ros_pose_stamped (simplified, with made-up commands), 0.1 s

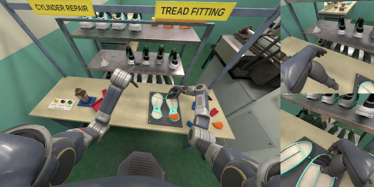R 612 -195 869, -15 48 -86, 96 29 0, 27, tips 16 18 124, 15 76 126, 6 43 73, -10 40 65, -21 39 58. L 539 118 1072, 36 -35 -87, -70 -72 0, 96, tips 15 12 123, 21 -106 124, 4 -106 125, -13 -107 122, -28 -104 102. Base. Camera 109 8 1505, 61 7 -79, 12 -99 0
right_pose: {position: {x: 0.6119, y: -0.1954, z: 0.8687}, orientation: {x: -0.577, y: -0.774, z: -0.155, w: 0.211}}
right_gripper: {position: 0.0265}
right_thumb: {thumb_x: 0.0155, thumb_y: 0.0182, thumb_z: 0.1245}
right_index: {index_x: 0.0152, index_y: 0.0759, index_z: 0.1256}
right_middle: {middle_x: 0.0063, middle_y: 0.0435, middle_z: 0.0726}
right_ring: {ring_x: -0.0099, ring_y: 0.0400, ring_z: 0.0647}
right_little: {little_x: -0.0209, little_y: 0.0390, little_z: 0.0583}
left_pose: {position: {x: 0.5391, y: 0.1182, z: 1.0725}, orientation: {x: 0.895, y: -0.363, z: 0.241, w: 0.095}}
left_gripper: {position: 0.0960}
left_thumb: {thumb_x: 0.0151, thumb_y: 0.0120, thumb_z: 0.1231}
left_index: {index_x: 0.0211, index_y: -0.1057, index_z: 0.1242}
left_middle: {middle_x: 0.0040, middle_y: -0.1062, middle_z: 0.1253}
left_ring: {ring_x: -0.0125, ring_y: -0.1069, ring_z: 0.1215}
left_little: {little_x: -0.0281, little_y: -0.1044, little_z: 0.1022}
base: {forward: 0.0000, left: 0.0000, turn_left: 0.000}

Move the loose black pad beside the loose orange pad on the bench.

right_pose: {position: {x: 0.6119, y: -0.1955, z: 0.8687}, orientation: {x: -0.577, y: -0.774, z: -0.155, w: 0.211}}
right_gripper: {position: 0.0292}
right_thumb: {thumb_x: 0.0158, thumb_y: 0.0166, thumb_z: 0.1245}
right_index: {index_x: 0.0152, index_y: 0.0774, index_z: 0.1256}
right_middle: {middle_x: 0.0062, middle_y: 0.0435, middle_z: 0.0733}
right_ring: {ring_x: -0.0099, ring_y: 0.0400, ring_z: 0.0657}
right_little: {little_x: -0.0214, little_y: 0.0390, little_z: 0.0590}
left_pose: {position: {x: 0.5391, y: 0.1181, z: 1.0725}, orientation: {x: 0.895, y: -0.363, z: 0.241, w: 0.095}}
left_middle: {middle_x: 0.0039, middle_y: -0.1062, middle_z: 0.1253}
